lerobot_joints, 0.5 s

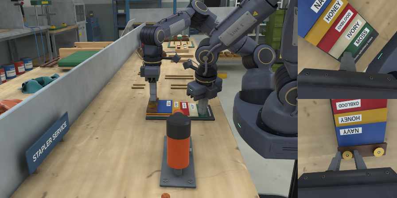R joints -14 59 38 70 -48 80 -121, 503 62 52, 0 0 -100, 1 100 0, 34. L joints -9 11 -1 129 -8 40 -41, 327 139 27, 1 -26 -96, -82 -56 14, 0. Torso joints 442. Base. Camera 415 1030 388, 10 -94 -34, -99 -10 -2
{"right_j1.pos": -13.5, "right_j2.pos": 58.5, "right_j3.pos": 38.3, "right_j4.pos": 70.3, "right_j5.pos": -48.2, "right_j6.pos": 79.9, "right_j7.pos": -121.4, "right_grip.pos": 31, "left_j1.pos": -8.9, "left_j2.pos": 11.1, "left_j3.pos": -0.6, "left_j4.pos": 129.0, "left_j5.pos": -7.5, "left_j6.pos": 40.0, "left_j7.pos": -40.9, "left_grip.pos": 0, "t1.pos": 441.5, "forward.pos": 0.0, "left.pos": 0.0, "turn_left.pos": 0.0}

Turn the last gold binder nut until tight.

{"right_j1.pos": -16.2, "right_j2.pos": 56.8, "right_j3.pos": 32.3, "right_j4.pos": 70.4, "right_j5.pos": -43.4, "right_j6.pos": 77.6, "right_j7.pos": -86.4, "right_grip.pos": 12, "left_j1.pos": -8.6, "left_j2.pos": 11.8, "left_j3.pos": -0.7, "left_j4.pos": 129.3, "left_j5.pos": -7.5, "left_j6.pos": 39.2, "left_j7.pos": -41.1, "left_grip.pos": 0, "t1.pos": 440.8, "forward.pos": 0.0, "left.pos": 0.2, "turn_left.pos": 0.0}
